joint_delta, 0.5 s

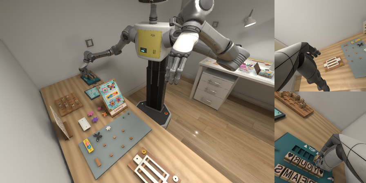R joints -25 47 25 108 46 -62 11, 363 -684 52, -3 1 -100, 94 -33 -3, 4, tips 16 37 134, 17 65 135, 7 48 68, -11 47 61. L joints 55 71 -15 121 73 -103 50, 593 355 474, 0 0 -100, -100 0 0, 104, tips 9 10 133, 25 -112 135, 7 -113 135, -11 -113 131. Torso joints 797. Base. Camera 1015 451 712, -65 -43 -63, -52 85 -4

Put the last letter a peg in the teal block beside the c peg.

R509507491486506492500499t500499500i500500499m500500500r500500500
